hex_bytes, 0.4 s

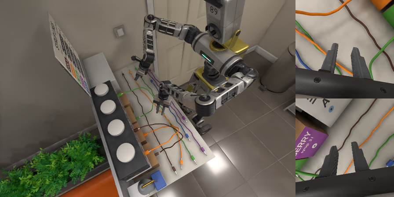R -174 778 662, -53 85 2, 20 11 97, 27. L -19 881 417, -22 86 -46, -90 0 45, 27. Base. Camera 1821, -10 85 52, 99 12 0

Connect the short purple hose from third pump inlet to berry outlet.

677B8690E5CA83DAE7C196975A87B9AA27C456AC18800800800
